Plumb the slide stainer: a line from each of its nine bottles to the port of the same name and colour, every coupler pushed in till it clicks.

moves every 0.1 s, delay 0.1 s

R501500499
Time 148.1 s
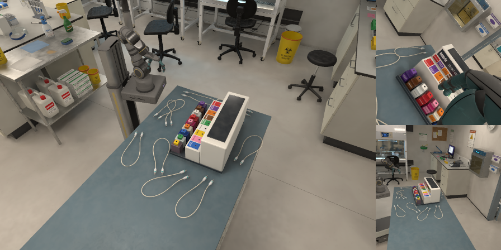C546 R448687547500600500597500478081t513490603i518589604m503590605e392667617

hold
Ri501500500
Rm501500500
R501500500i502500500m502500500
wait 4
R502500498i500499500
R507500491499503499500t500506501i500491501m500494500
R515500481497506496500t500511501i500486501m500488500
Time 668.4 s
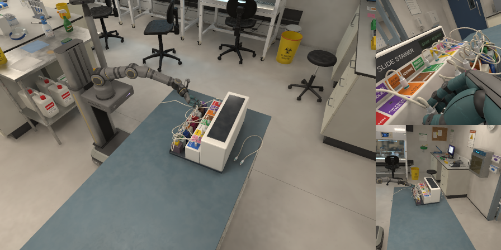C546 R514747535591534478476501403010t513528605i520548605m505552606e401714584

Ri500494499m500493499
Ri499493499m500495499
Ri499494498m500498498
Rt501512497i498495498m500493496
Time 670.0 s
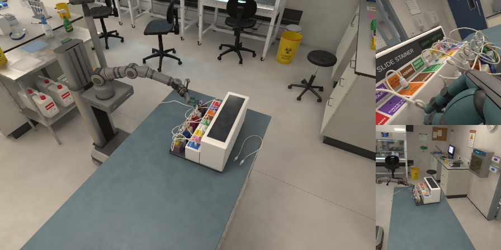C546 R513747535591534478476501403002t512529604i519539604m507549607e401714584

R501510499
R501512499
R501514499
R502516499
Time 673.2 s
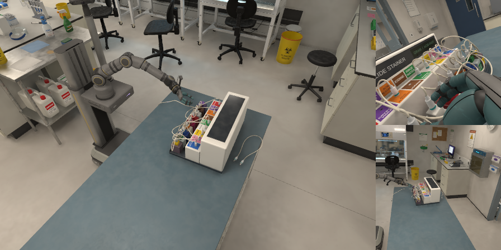C546 R501742538591534478477501403033t513516604i520562605m506562605e394697591

R454505531499506498500
R441506541499507498500
R432508547499508497500e469469529
R427508550498509497500
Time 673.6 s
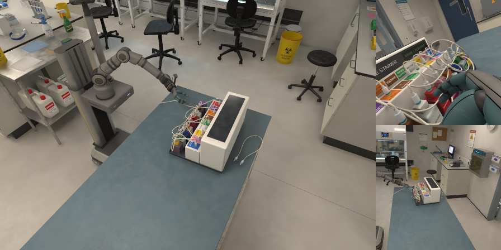C546 R489744547591533473472501404050t512508605i520571605m506571605e388689597

R425509551498510497500
R425509551498510497500
R426509551498510497500
R428511550498509497500
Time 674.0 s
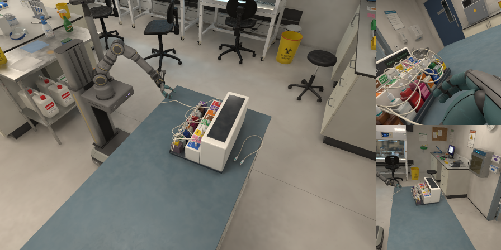C546 R466747563589529464462500407050t512508605i520571605m506571605e378681605

R431515549499509498500
R440527545499508499500
R452541541500506500500
R467559535501504502500
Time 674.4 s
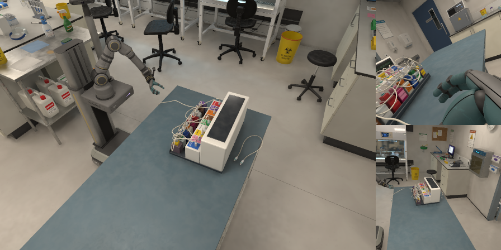C546 R444751578586526456454500411050t512508605i520571605m506571605e372678610

R477572531502502503500e529544537
R482579524502504504500e531553536
R481579518502506504500
R476571505502513503500
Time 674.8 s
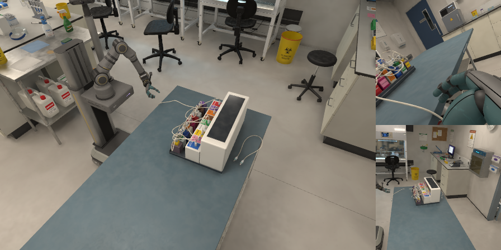C546 R434771589584528453451500413050t512508605i520571605m506571605e380689621

R472561494502518502500
R473545487501519501500
R478531486501517501500
R486517490
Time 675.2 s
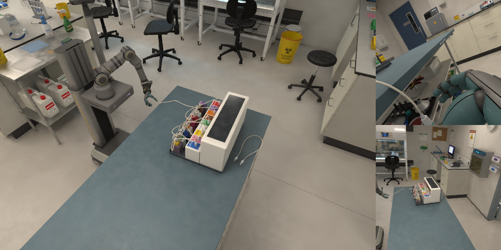C546 R426792589574530440437500422050t512508605i520571605m506571605e388706626

R493508494501506500500
hold
hold
hold
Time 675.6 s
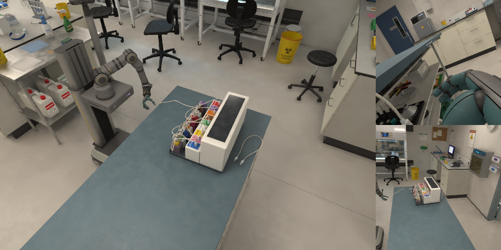C546 R422797586568531434430500428050t512508605i520571605m506571605e390710626

hold
hold
hold
R501500498
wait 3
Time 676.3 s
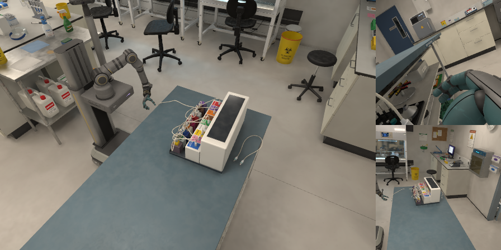C546 R423797586568531434430500428050t512508605i520571605m506571605e390710626

hold
R505499496503500505500
R512500493506500510500
R519501488509500514500
R523504484509500515500
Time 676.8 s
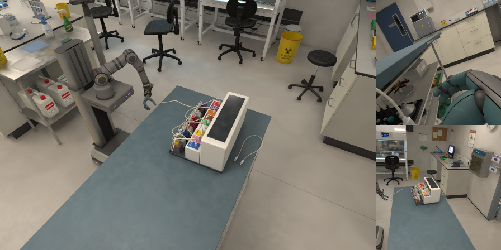C546 R425797585566537435430498428050t512508605i520571605m506571605e390709624

R523507482507500511500
R521510482
R516510484
R511508487
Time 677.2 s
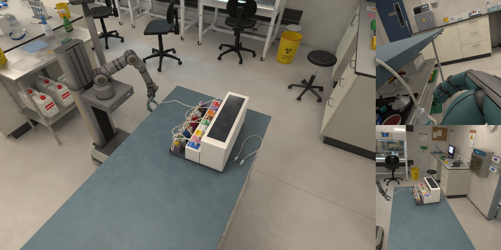C546 R432800580561549438430495428050t512508605i520571605m506571605e393708618

R507505492
hold
hold
hold
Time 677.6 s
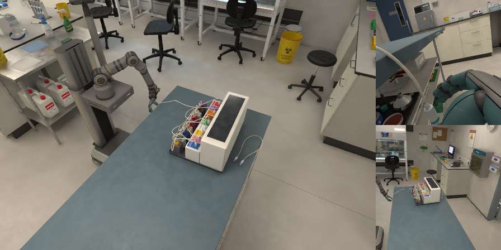C546 R434802578561549438430495428050t512508605i520571605m506571605e395710616

hold
R500500499501500500500t500506500i500494500m500495500
R500500498502500501500t500512500i500488500m500489500
Rt500513500i500488500m500488500
R500501497503500502500t500511500i500489500m500489500
Rt500503500i500499500m500498500
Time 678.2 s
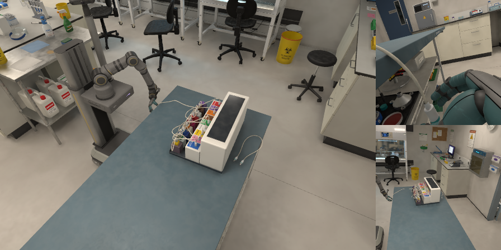C546 R434802577561550438430496428031t512517605i520561605m506562605e395710616

R500501497502500502500i500499500m500499500
Rt500500499m500499500
R500500498501500501500t501507498i500496499m500496499
Rt500502500i500498500m500498500
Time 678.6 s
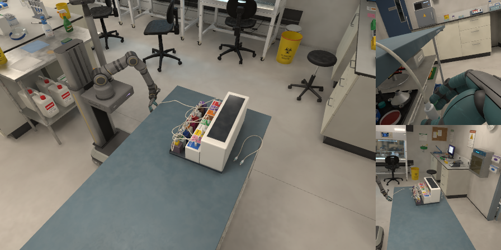C546 R434802577560553440431496428024t513521604i520557605m506558605e395709615

Rt500502500m500499500
Rt500507499i499497500m500496499
Rt500499500i500501500m500499500
Rt500504499i500498499m500497499
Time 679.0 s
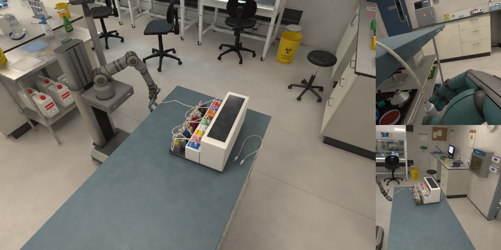C546 R434802577559553440431496428017t513525604i520555605m506555605e395709615

Rt500501501i501496500m500497501
Ri500497501m500496501
Ri500497501m500496501
Rt500497500i500495500m500499500
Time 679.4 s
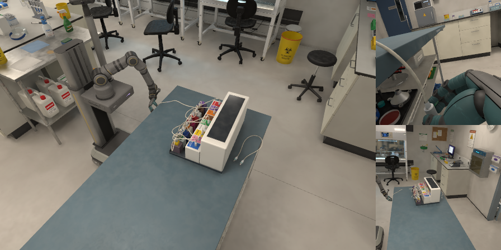C546 R434802577559553440431496428012t513527604i520552606m506551606e395709615

Ri500494500
Rt500501500i500497500m500498499
Rt501510498i499498499m500495498
Rt502517495i499496497m499493497
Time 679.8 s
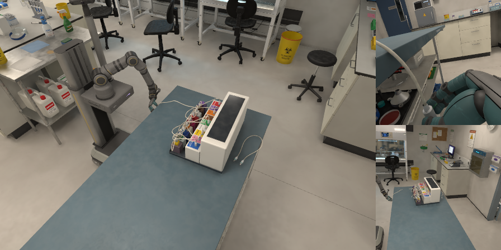C546 R434802577559553440431496428011t513525605i520548606m506549605e395709615

Rt502519494i498493497m499492497
Rt501516494
Ri498492497
hold
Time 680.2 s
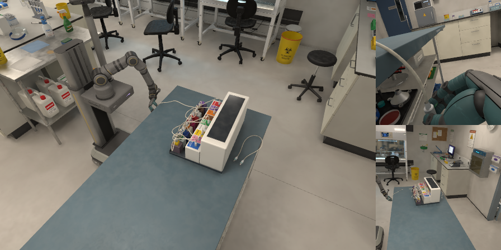C546 R434802577559553440431496428008t513529604i520549606m505548605e395709615

Rt501515495
hold
hold
R499496500502500497500
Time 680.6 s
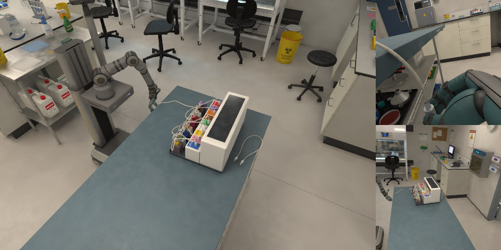C546 R434802577559553440431496428008t513528604i519549605m505548605e395709615

R499491502505500493500
R498483505510501486500
R497476507515501480500
R497469509519501475500
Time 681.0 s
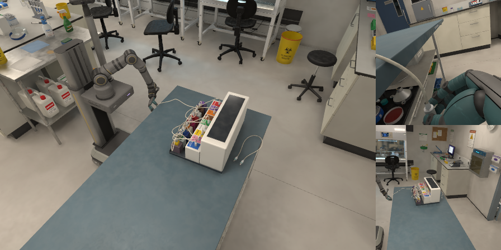C546 R434800577563552442431503428008t513528604i519549605m505548605e394705614

R498464509520499473500
R502457508517497475500
R506450505513494479500
R512440501507491484500
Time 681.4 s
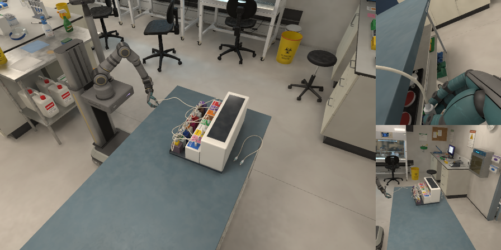C546 R434787581578542454438540432008t513528604i519549605m505548605e385690612

R517433496502489488500
R522427493498489492500
R524425490496490495500
R526424488495493498500
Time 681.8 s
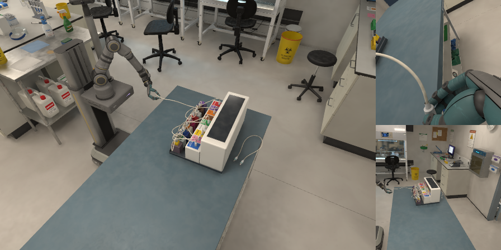C546 R440766581588532465452550427008t513528604i519549605m505548605e372676606

R526425486495496500500
R525428484495499501500
R524434485495500502500
R519447487
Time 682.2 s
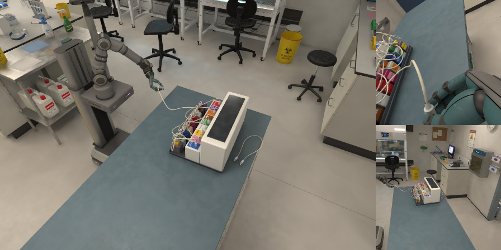C546 R448742577589531467456546423008t513528604i519549605m505548605e360670599

R514461491497500501500
R508477494
hold
hold
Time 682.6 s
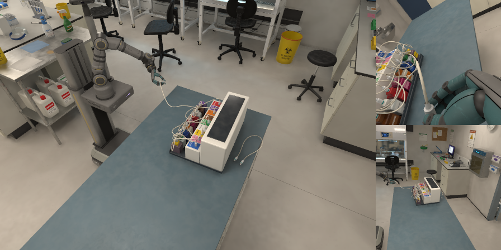C546 R453730574589531466455543421008t513528604i519549605m505548605e357668597

hold
hold
hold
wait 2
R500501499
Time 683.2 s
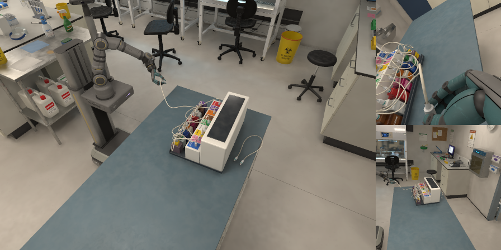C546 R453729574589530466455542421008t513528604i519549605m505548605e357668597

hold
Rt500515495m500492496
hold
hold
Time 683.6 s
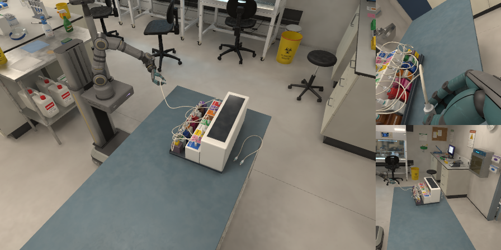C546 R453730574589531466455542421008t513528604i519549605m505548605e357668597

B504501500
B516502500
R501500499 B533504500
B548506499
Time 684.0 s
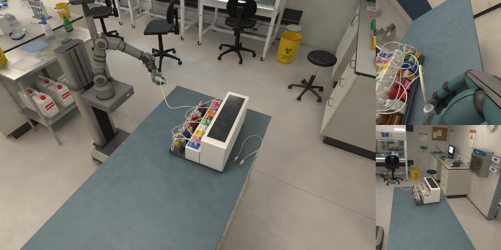C546 R454729574589530466455542421008t513528604i519549605m506548605e359668596

B555508499
B553507499
B543506499
B527503499
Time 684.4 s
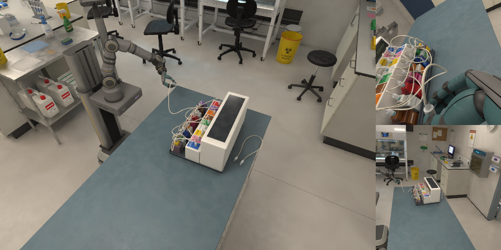C546 R474730566589531466455542421008t513528604i519549605m506548605e377668589

Ri499493498
hold
hold
hold
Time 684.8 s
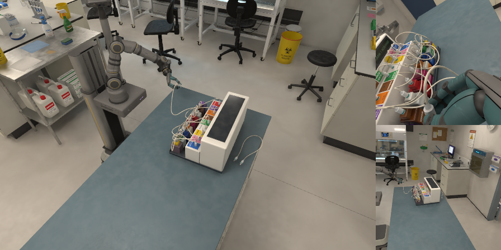C546 R480730563589531466455542421008t513528604i520549605m506548605e384668586

hold
hold
hold
hold
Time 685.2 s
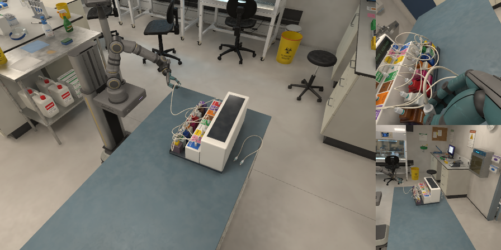C546 R480730563589530466455542421008t513528604i520549605m506548605e384668586

hold
R505497492
R512494483499499501500
R524488468498498502500
